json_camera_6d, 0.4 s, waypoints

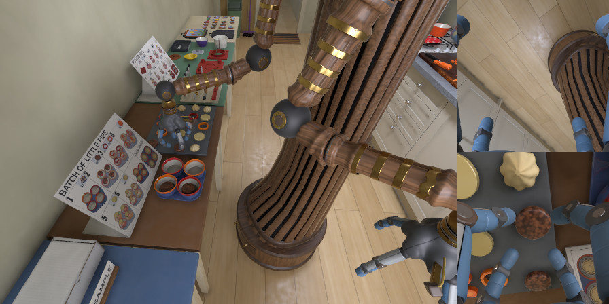R -254 -54 1139, 1 70 72, -87 36 -34, 70, tips 0 -45 179, 45 0 179, 0 45 178, -44 0 179. L 440 287 573, 1 70 72, -100 8 -6, 195, tips 0 110 179, 110 0 179, 0 -110 179, -110 0 179. Base. Camera 841, -1 -70 -72
{"right": {"position": [-0.254, -0.054, 1.139], "rotation": [0.495, 0.619, -0.609, -0.869, 0.362, -0.339], "gripper": 0.070, "thumb": [0.000, -0.045, 0.179], "index": [0.045, 0.000, 0.179], "middle": [0.000, 0.045, 0.178], "ring": [-0.044, 0.000, 0.179]}, "left": {"position": [0.440, 0.287, 0.573], "rotation": [0.095, 0.714, -0.694, -0.995, 0.077, -0.058], "gripper": 0.195, "thumb": [0.000, 0.110, 0.179], "index": [0.110, 0.000, 0.179], "middle": [0.000, -0.110, 0.179], "ring": [-0.110, 0.000, 0.179]}, "base": [0.000, 0.000, 0.000]}

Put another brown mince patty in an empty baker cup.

{"right": {"position": [-0.252, -0.031, 1.162], "rotation": [0.496, 0.619, -0.610, -0.868, 0.365, -0.336], "gripper": 0.070, "thumb": [0.000, -0.045, 0.179], "index": [0.045, 0.000, 0.179], "middle": [0.000, 0.045, 0.178], "ring": [-0.045, 0.000, 0.179]}, "left": {"position": [0.440, 0.287, 0.573], "rotation": [0.095, 0.713, -0.694, -0.995, 0.077, -0.057], "gripper": 0.195, "thumb": [0.000, 0.110, 0.179], "index": [0.110, 0.000, 0.179], "middle": [0.000, -0.110, 0.179], "ring": [-0.110, 0.000, 0.179]}, "base": [0.000, 0.000, 0.000]}
